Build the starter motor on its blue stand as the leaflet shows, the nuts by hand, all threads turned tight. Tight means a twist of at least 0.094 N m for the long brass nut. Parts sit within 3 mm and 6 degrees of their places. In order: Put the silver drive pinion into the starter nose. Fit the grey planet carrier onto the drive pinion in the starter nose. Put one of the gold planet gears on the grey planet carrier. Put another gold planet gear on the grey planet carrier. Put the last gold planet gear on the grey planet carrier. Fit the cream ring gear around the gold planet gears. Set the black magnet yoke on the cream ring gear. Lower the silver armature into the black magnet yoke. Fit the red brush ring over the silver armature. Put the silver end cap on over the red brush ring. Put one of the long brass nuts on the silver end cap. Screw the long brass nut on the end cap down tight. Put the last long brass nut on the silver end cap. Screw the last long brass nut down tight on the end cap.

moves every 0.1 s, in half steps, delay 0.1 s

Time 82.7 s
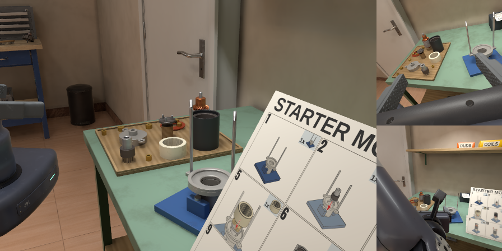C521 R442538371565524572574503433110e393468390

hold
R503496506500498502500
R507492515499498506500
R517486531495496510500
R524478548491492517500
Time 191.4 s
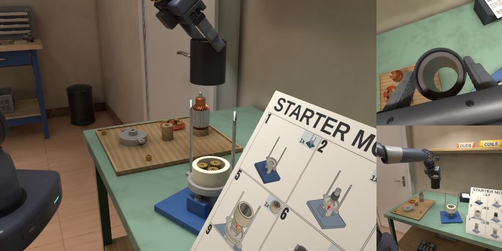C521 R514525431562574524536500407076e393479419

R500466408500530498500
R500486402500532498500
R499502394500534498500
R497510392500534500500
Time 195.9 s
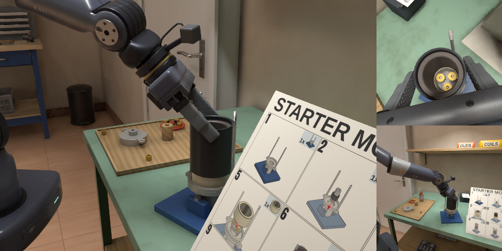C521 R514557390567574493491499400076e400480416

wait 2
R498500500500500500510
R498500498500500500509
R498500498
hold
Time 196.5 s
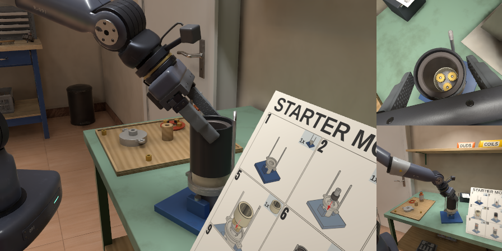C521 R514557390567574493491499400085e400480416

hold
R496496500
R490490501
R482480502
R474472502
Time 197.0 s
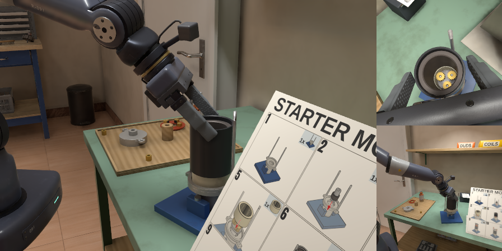C521 R512555390567574493491499400085e398480417

R470468503
R470466503
R476472502
R482482502
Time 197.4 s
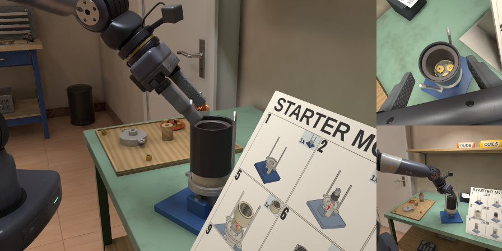C521 R506548391567574493491499400085e390479419

R490492499
hold
R500498500
hold
hold
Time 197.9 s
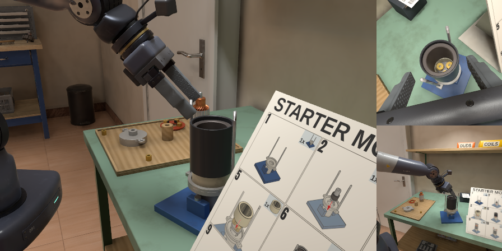C521 R504547391567574493491499400085e389479419

hold
R503496512500498500500
R506494528500492500495
R512490551500486500500
R518486571500482500490
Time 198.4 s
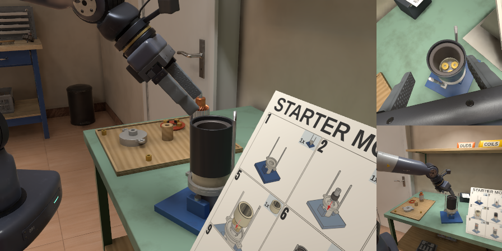C521 R505546395567574496495499400081e389479419

R524482590500476500500
R525480600502472500495
R525478604502472500500
R525480604502474498495
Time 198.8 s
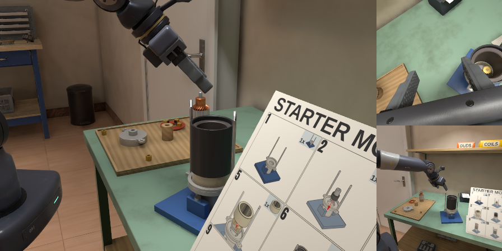C521 R511542418567574510515499401070e391479419

R519490605502474498500
R509498604500474500494
R497512601500474500500
R486526598502474500495
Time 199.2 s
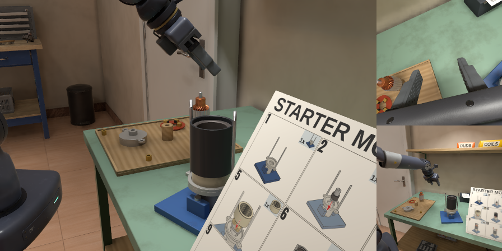C521 R514541438564574520532499405059e394479420

R476536594502476500500
R470542593502476498495
R466548595502474500500
R468548591502474500496
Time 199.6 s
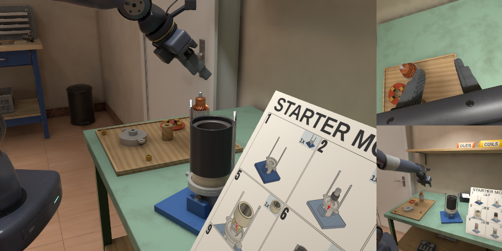C521 R508551462559573534551499414049e397479422

R471542583500478500500
R474534573500480500500
R480526552502486500500
R487516531502492500500
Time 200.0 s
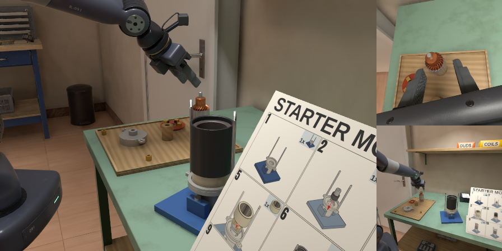C521 R503558477554573541562499421045e400480424

R493506513
R498500502500498500500
R500498498
hold
R500500498
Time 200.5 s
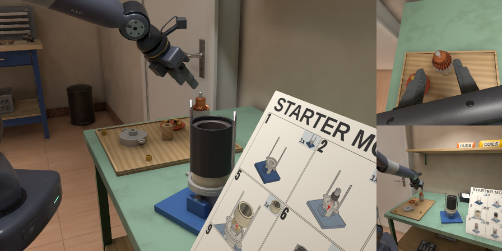C521 R502560479553573543564499423045e401480425

R504504502
R508512505
R515522513
R521530516
R524536520
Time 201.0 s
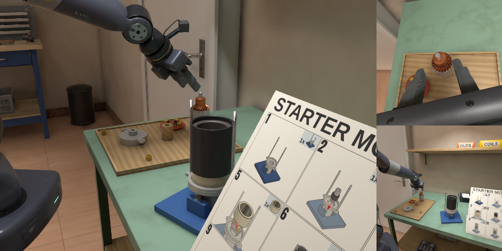C521 R504562481553573543564499423045e404481426

R524534520502500500495
R521530516
R517524513500500500495
R511516509
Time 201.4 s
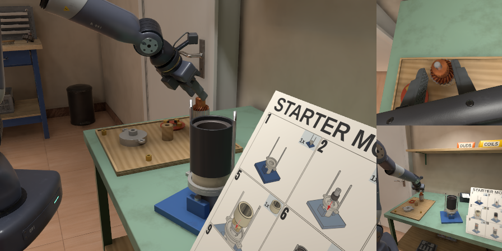C521 R510571486553573544564500423036e414484431

R505508506
R502502502
hold
hold
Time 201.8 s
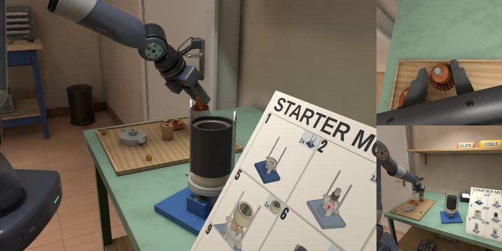C521 R511573487553573543564500423036e416484432

R498498496500500500464
hold
hold
hold
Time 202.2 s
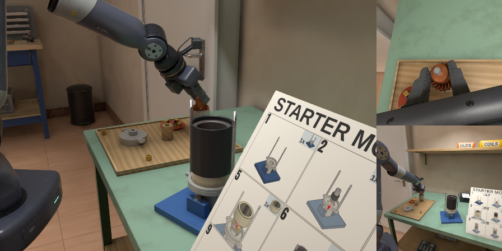C521 R511573487553573543564500423027e416484432

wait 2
R500492498
R500482498
R500462498
R500444498
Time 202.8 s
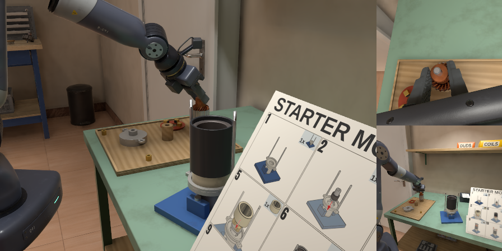C521 R511572487552574543564500423027e415484432

R497430492
R496428482
R499430464502502498500
R499440446502504498500
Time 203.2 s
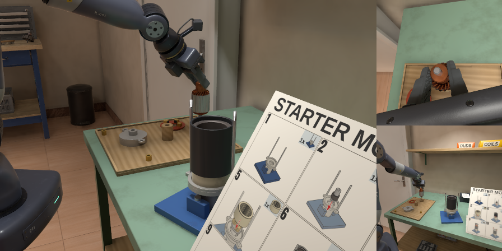C521 R511560485552574543564500423027e410482429

R500444426502508498500
R500446412502508498500
R502448403500510498500
R501450402500510498500
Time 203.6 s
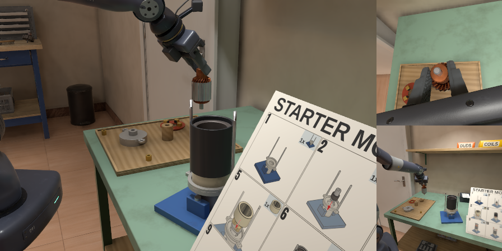C521 R511548471554573541560500420027e402480424

R500450404500510500500
R501448402502512500500
R502452403502512498500
R501456402500512498500
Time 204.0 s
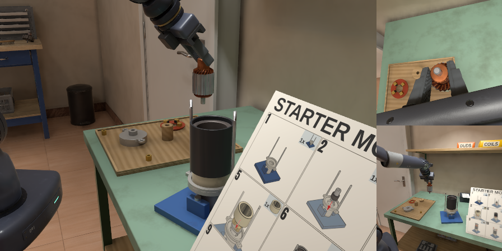C521 R512538450557574537554500416027e396479420

R501462398500514498500
R503466395500514498500
R503468395500514498500
R503472395500514498500
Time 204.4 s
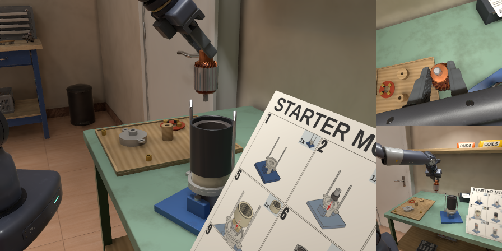C521 R512530425561574530544500410027e394479419

R501474394502514498500
R501474394502514500500
R502480403500512500500
R503490415500512498500
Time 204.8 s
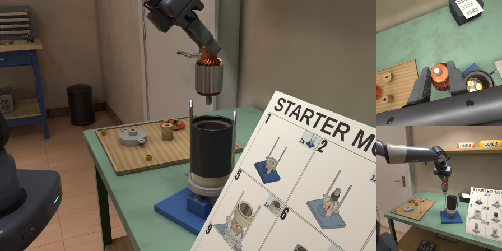C521 R513526406563573525536500407027e396479417

R500506436500510498500
R498522458
R498534478500502500500
R499536492
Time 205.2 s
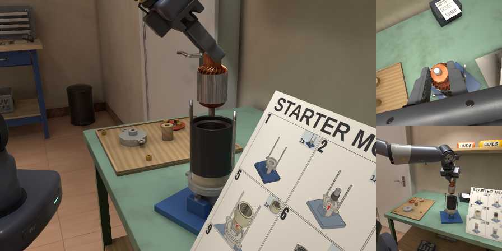C521 R513529391565573520530500405027e400480414

R498528500
R496518500
R496504500
hold
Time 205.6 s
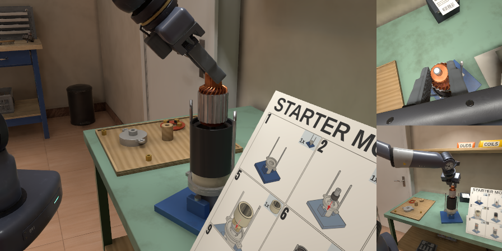C521 R514535391565574520530500405027e400480414

hold
hold
hold
R496494500
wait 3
R498496500
R498500500500500498500
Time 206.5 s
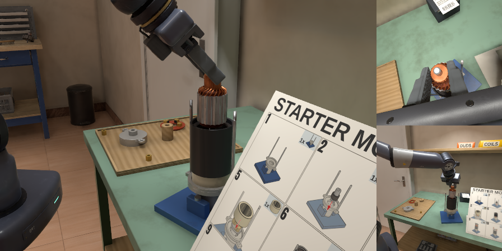C521 R513535391565574520530500405027e400480414

R498504500
R496504500
R496504500
R498506500
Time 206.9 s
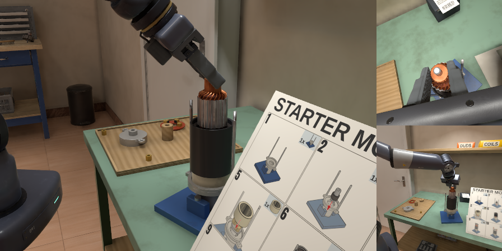C521 R513537391565573520530500405027e400480414

R498506500
R496506500
R496506498
R498506498
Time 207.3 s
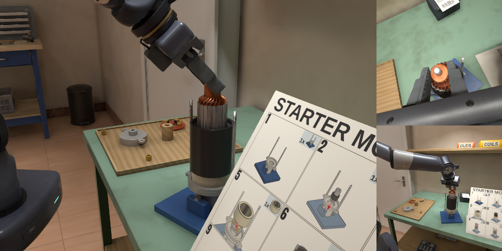C521 R513539391565573520530500405027e400480414

R498506498
R498504500
R496506500
R496506500
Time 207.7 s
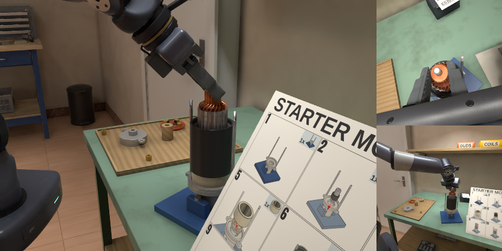C521 R514542391565573520530500405027e401480414

R498506498
R498504498
R496506500
R496506500
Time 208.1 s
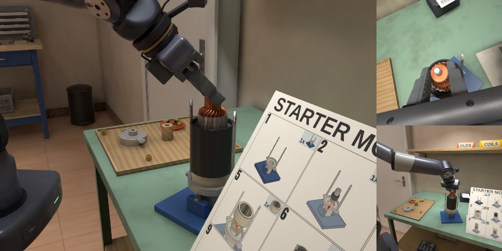C521 R514544391565573520530500405027e402480413

R498506500
R498504500
R498504500
R496504498
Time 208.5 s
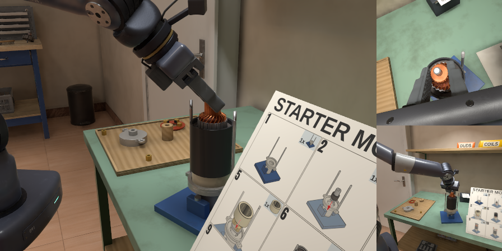C521 R514547391565573520530500405027e402480413

R496506498
R496506500
R498506500
R498506500
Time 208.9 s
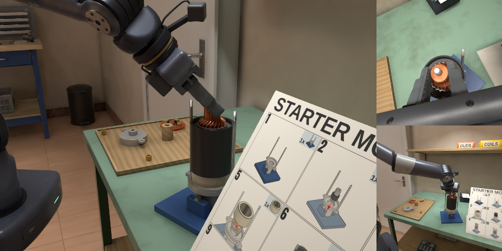C521 R513549391565573520530500405027e403480413

R498506498
R498506500
R498506500
R496506500
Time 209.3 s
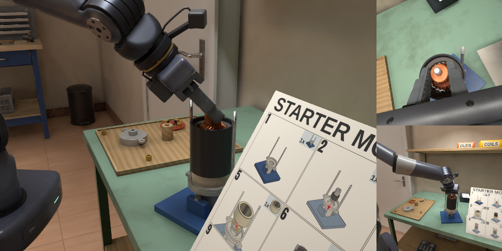C521 R514552391565573520530499405027e403481412

R496506500502500498500
R498504500
R498496500
hold
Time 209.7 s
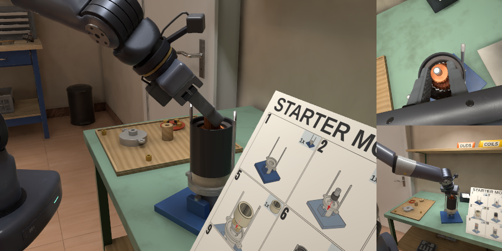C521 R513553391566573520530500405027e404481412

hold
hold
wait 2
R498496500500500500510
R498498500500500500506
